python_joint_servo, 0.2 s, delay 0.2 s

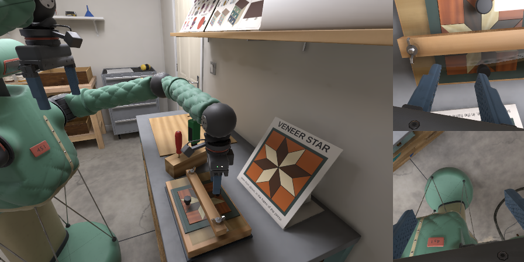R joints 137 54 -86 126 -43 105 -101, 429 -204 410, 0 0 -100, 0 -100 0, 110. L joints 104 2 -94 70 104 -91 -109, 831 -228 151, 0 0 -100, -6 100 0, 44. Torso joints 524. Camera 783 -668 553, -2 89 -45, 100 2 0
right.servo_j([2.385, 0.950, -1.507, 2.202, -0.743, 1.839, -1.757])
right.gripper.move(0.110)
left.servo_j([1.818, 0.035, -1.637, 1.220, 1.811, -1.593, -1.897])
left.gripper.move(0.044)
torso.move(0.524)

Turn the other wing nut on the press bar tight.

right.servo_j([2.386, 0.952, -1.507, 2.203, -0.742, 1.840, -1.758])
left.servo_j([1.849, 0.194, -1.651, 1.442, 1.837, -1.571, -1.549])
